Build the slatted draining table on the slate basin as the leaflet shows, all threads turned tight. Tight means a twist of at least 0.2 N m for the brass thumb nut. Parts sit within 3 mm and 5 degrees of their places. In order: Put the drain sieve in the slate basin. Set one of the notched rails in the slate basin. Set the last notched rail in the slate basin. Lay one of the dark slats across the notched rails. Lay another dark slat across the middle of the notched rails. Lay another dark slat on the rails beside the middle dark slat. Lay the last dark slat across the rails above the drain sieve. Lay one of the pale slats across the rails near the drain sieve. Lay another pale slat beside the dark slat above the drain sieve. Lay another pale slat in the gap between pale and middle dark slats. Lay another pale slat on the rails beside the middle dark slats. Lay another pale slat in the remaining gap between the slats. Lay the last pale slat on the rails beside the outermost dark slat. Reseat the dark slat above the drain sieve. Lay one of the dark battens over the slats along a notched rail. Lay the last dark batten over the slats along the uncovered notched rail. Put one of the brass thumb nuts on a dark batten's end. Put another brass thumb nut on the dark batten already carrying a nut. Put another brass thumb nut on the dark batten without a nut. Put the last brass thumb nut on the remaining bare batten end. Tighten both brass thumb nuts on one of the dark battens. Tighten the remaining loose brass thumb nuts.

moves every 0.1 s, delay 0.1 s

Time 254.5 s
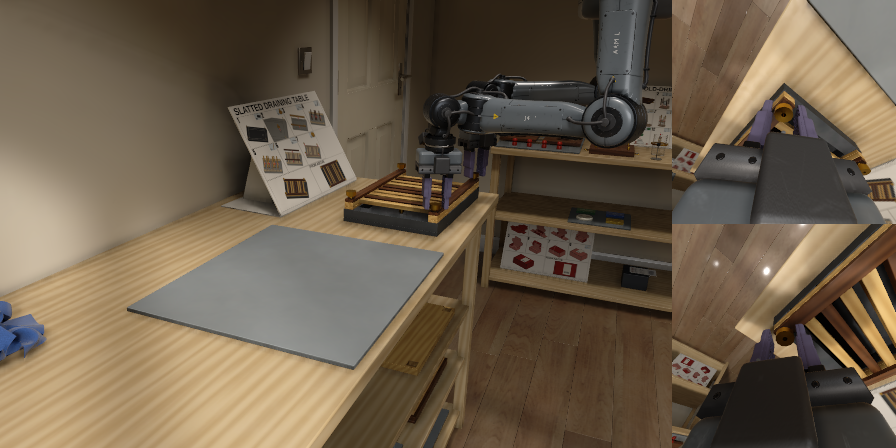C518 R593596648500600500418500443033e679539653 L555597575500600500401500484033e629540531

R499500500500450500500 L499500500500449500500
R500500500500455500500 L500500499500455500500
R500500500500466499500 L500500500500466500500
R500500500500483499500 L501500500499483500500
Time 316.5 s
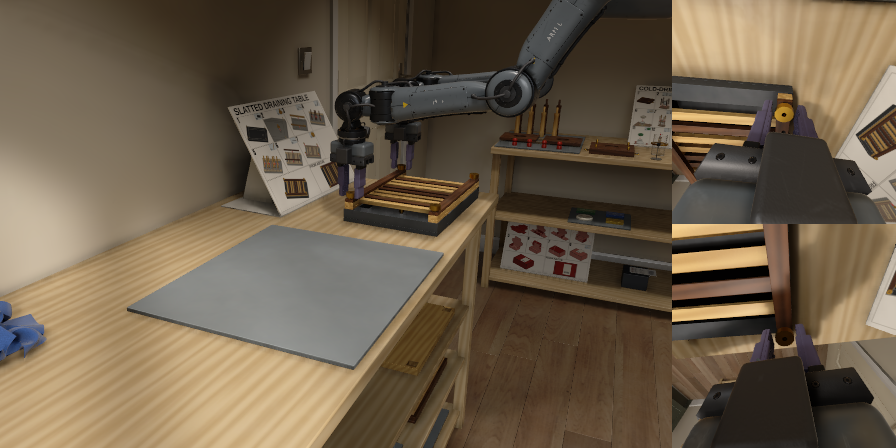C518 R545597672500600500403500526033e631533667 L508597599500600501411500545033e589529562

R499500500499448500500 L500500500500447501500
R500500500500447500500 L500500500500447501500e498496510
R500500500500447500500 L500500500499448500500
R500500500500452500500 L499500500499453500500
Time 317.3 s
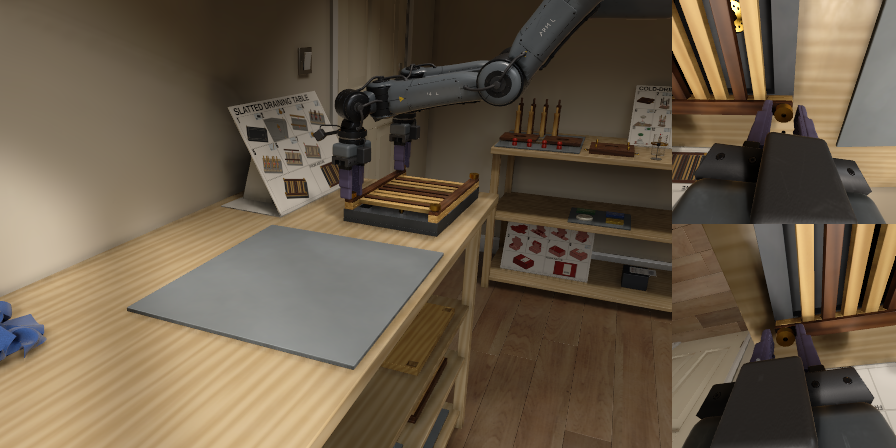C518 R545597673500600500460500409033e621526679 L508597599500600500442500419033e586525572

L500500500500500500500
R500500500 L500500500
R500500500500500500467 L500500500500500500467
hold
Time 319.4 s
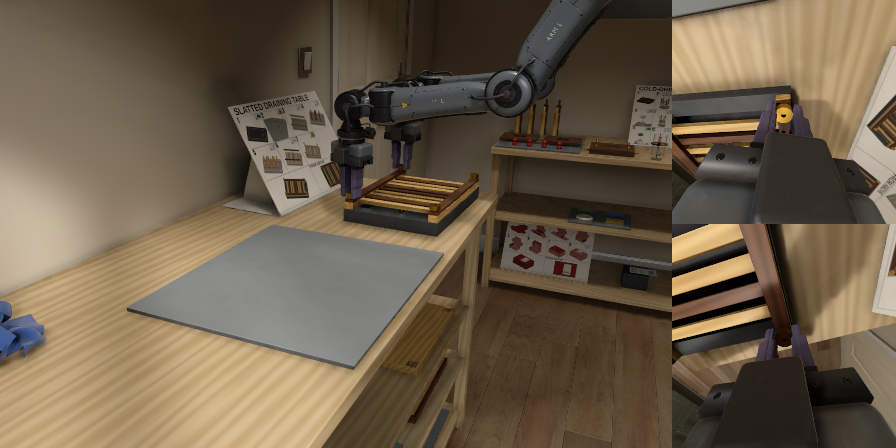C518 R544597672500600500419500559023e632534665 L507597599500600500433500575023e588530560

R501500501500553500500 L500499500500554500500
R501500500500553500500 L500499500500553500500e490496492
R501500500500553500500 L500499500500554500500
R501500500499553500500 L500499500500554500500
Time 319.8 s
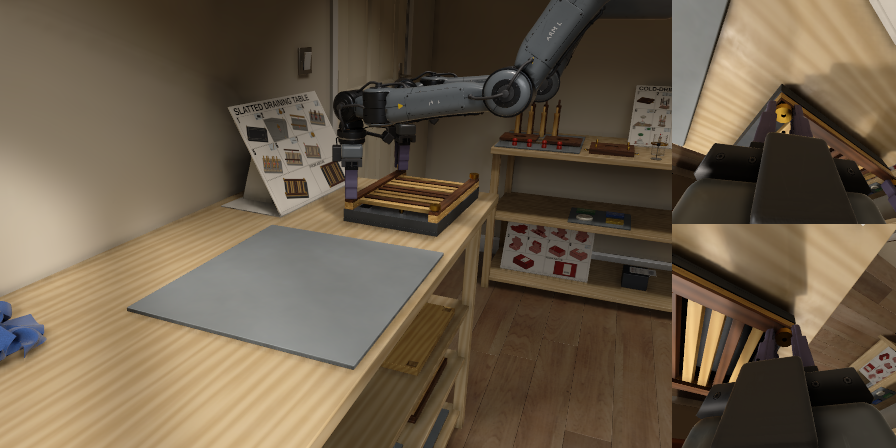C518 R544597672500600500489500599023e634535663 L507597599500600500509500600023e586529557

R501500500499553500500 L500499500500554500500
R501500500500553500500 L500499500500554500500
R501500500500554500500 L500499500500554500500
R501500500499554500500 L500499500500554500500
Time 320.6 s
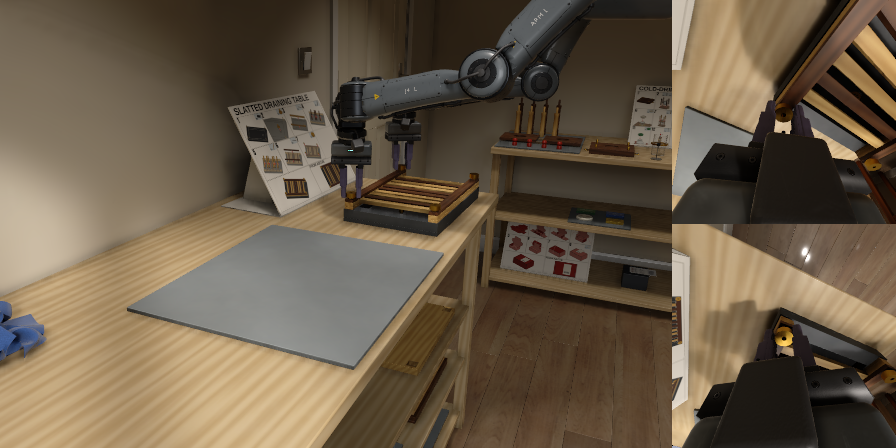C518 R545597672500600500600500505026e631533659 L507597599500600500599500485026e572521552

R501500500500527500500 L500500499500528500500
L500500500500511500500
hold
hold
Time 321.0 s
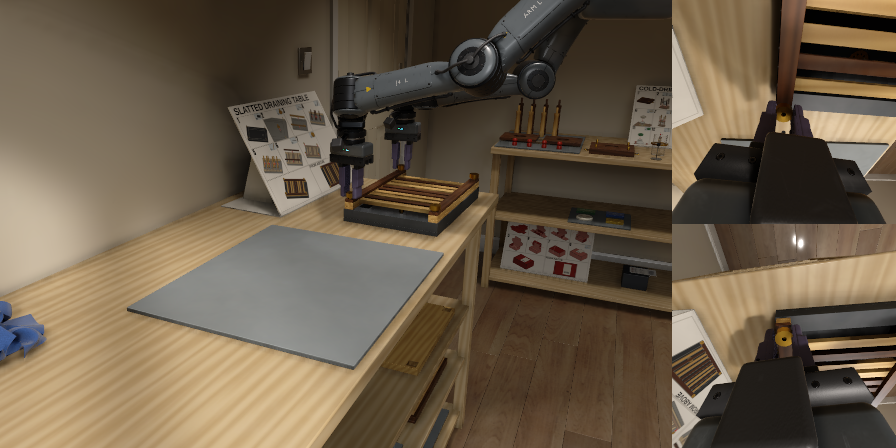C518 R545597672500600499594500465024e628532657 L507597599500600500584500446023e568517551

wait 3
L501500501
hold
hold
L501500501500515500500
L501500501500528500500
L501500500500522500500
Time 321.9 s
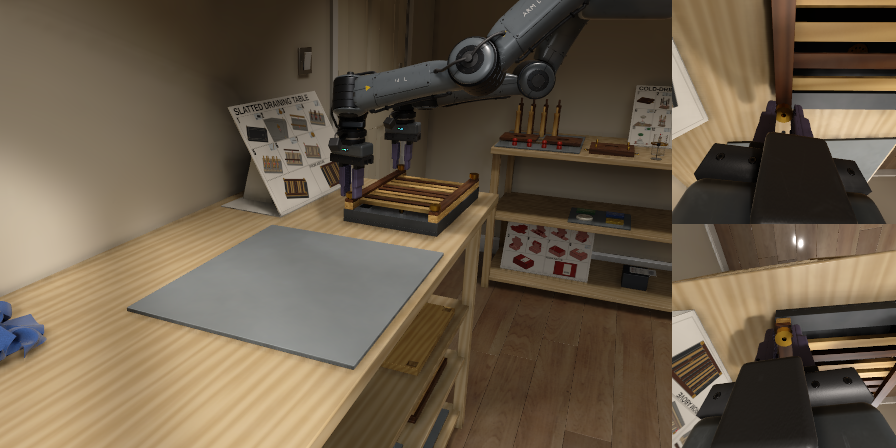C518 R545597672500600499594500465024e628532657 L508597599500600500576500435024e567517551

hold
hold
R500500500500501500526 L500500500500501500525
hold
hold
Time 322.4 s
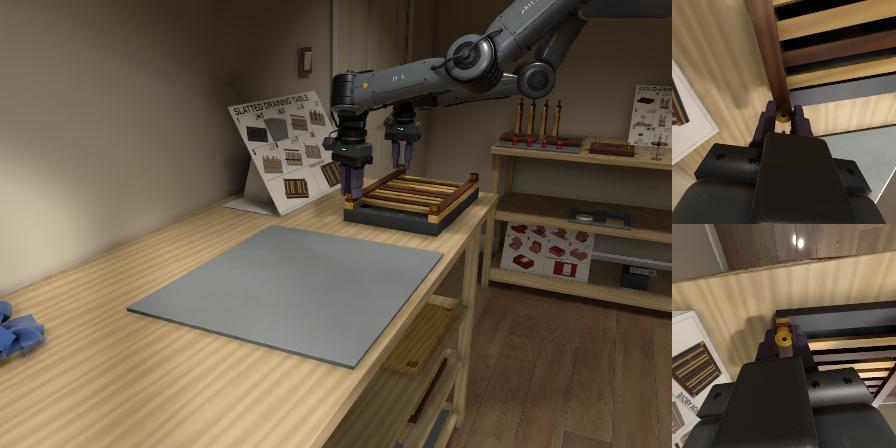C518 R545597672500600499593500464024e628532657 L508597599500600500567500426025e566516550

hold
hold
hold
R500499500 L500499500
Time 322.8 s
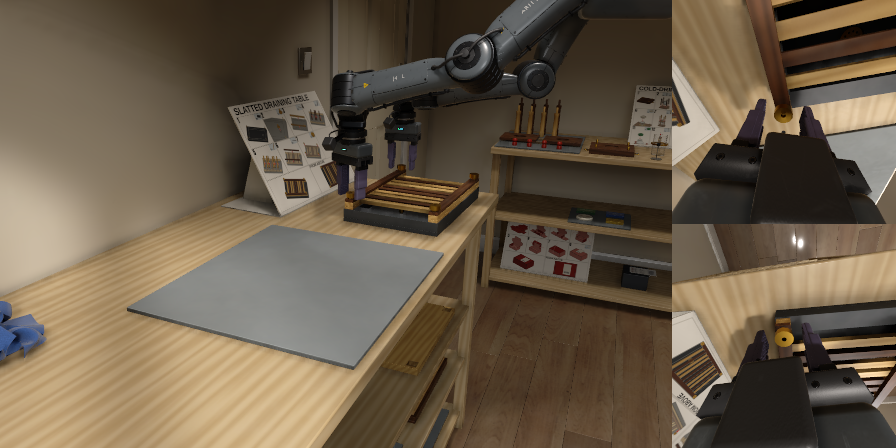C518 R545597672500600499593500464050e628532657 L508597599500600500566500425050e566516550

R500496500 L500496500
R500492500 L500492500
R500486500 L500486500
R501480500501500502500 L501480500501500502500
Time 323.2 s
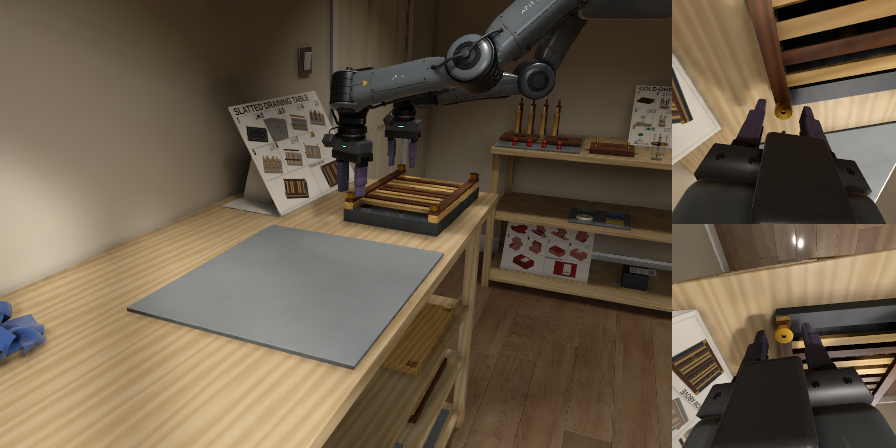C518 R545595672500600499593500464050e628532658 L508595599500600500566500425050e566516550

R503473501502500508500 L503473499504500507500
R508469499502500514500 L507469496507500512500
R510471498502500516500 L508472495507500514500
R508476499502500514500 L507476496506500513500
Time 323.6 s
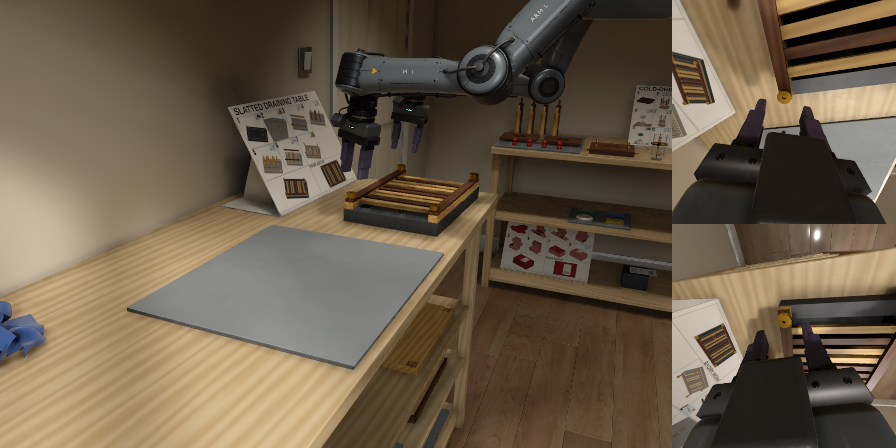C518 R547582672485599502592515464050e636535662 L509582598486599507565514426050e571521544

R504483500501500510500 L504483498505500510500
R502489500501500507500 L502490499503500506500
R501495500 L502496499
hold
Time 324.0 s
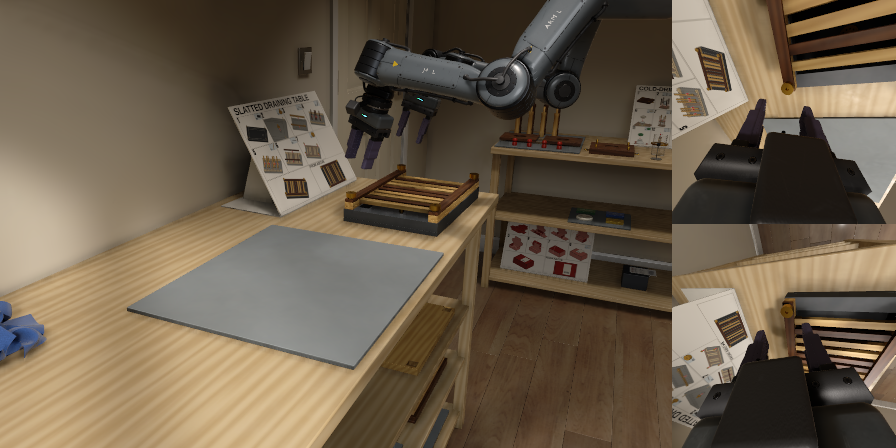C518 R549576672471596503589528464050e646538660 L511576597473596512563527427050e578526535

L500500501501500500500
hold
hold
hold
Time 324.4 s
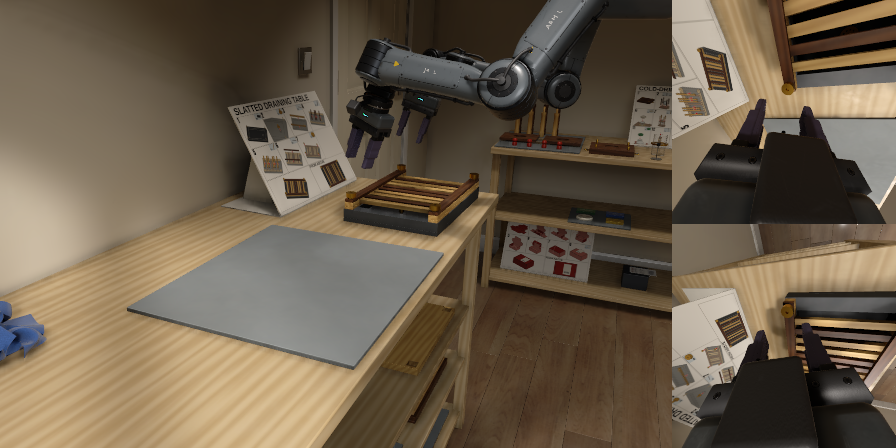C518 R549576672471596503589528464050e646538660 L511576597473596513563527427050e579526534

hold
hold
hold
hold
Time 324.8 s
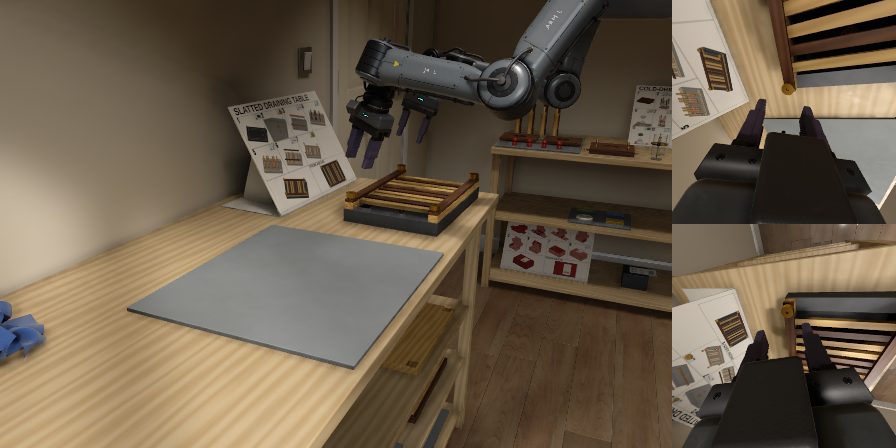C518 R549576672471596503589528464050e646538660 L511576597473596513563527427050e579526534

hold
hold
hold
hold
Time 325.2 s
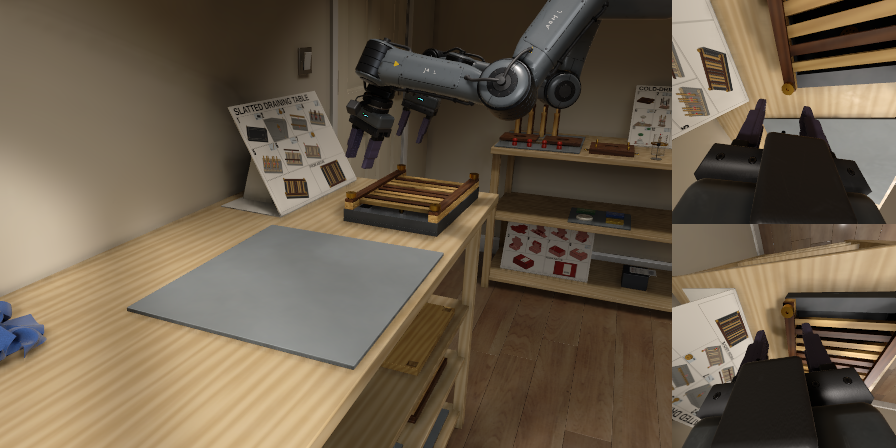C518 R549576672471596503589528464050e646538660 L511576597473596513563527427050e579526534

done
